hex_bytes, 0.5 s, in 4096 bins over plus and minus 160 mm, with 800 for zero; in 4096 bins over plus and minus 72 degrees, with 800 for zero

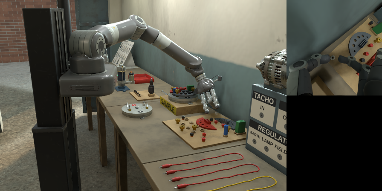R 404 506 1419, 45 81 -37, -41 -18 -89, 22, tips 0 -24 158, 30 125 157, 0 21 160, -30 125 157. Base. Camera 1353, 0 29 96, 100 1 0

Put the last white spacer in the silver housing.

78B7EE8AC800800800DC1800800800800800800800800800800800800800800800
